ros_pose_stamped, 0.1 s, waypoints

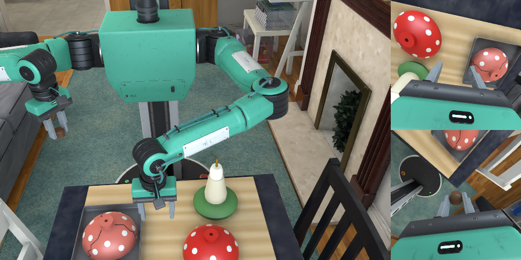R 445 -258 293, -1 0 -100, 80 -60 -1, 31. L 645 19 144, 1 0 -100, 1 -100 0, 66. Base. Camera 1269 92 908, -79 4 -61, 6 100 -1
right_pose: {position: {x: 0.4446, y: -0.2584, z: 0.2935}, orientation: {x: -0.894, y: -0.447, z: 0.006, w: 0.003}}
right_gripper: {position: 0.0307}
left_pose: {position: {x: 0.6452, y: 0.0190, z: 0.1445}, orientation: {x: 1.000, y: 0.003, z: 0.005, w: 0.001}}
left_gripper: {position: 0.0662}
base: {forward: 0.0000, left: 0.0000, turn_left: 0.000}

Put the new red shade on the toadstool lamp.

right_pose: {position: {x: 0.4448, y: -0.2586, z: 0.2939}, orientation: {x: -0.894, y: -0.448, z: 0.006, w: 0.006}}
right_gripper: {position: 0.0005}
left_pose: {position: {x: 0.6557, y: 0.0749, z: 0.1446}, orientation: {x: 1.000, y: 0.003, z: 0.006, w: -0.002}}
base: {forward: 0.0007, left: 0.0000, turn_left: 0.000}
